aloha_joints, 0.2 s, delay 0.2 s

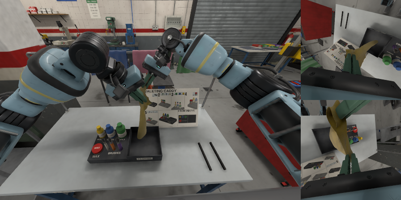R joints 103 18 -73 71 -69 86 -125, 508 -3 1221, -8 52 -85, 0 85 53, 6. L joints 92 27 -57 114 87 -88 90, 395 7 1225, 21 -51 -83, -2 85 -53, 2. Torso joints 516. Base. Camera 99 -6 1454, 79 -4 -62, -5 -100 0
[1.601, 0.464, -0.994, 1.995, 1.516, -1.534, 1.570, 0.02, 1.795, 0.313, -1.271, 1.244, -1.213, 1.495, -2.173, 0.05, 0.516, 0.000, 0.000, 0.000]

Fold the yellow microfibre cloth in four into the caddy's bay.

[1.601, 0.463, -0.994, 1.995, 1.516, -1.534, 1.571, 0.03, 1.794, 0.315, -1.270, 1.245, -1.213, 1.494, -2.175, 0.05, 0.516, 0.000, 0.000, 0.000]
